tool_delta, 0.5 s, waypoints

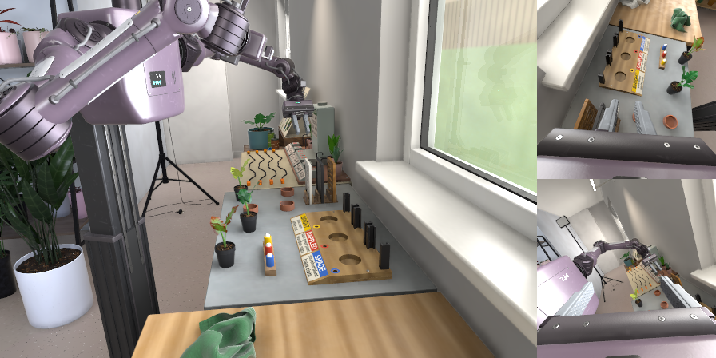R -53 -39 855, 7 7 99, 92 38 -10, 110. L 111 241 1348, 11 73 -68, -98 -3 -19, 27. Base. Camera 522, -2 30 95, 100 5 0

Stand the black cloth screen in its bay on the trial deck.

R501500500500500500500 L422431574491505514500 B500500500
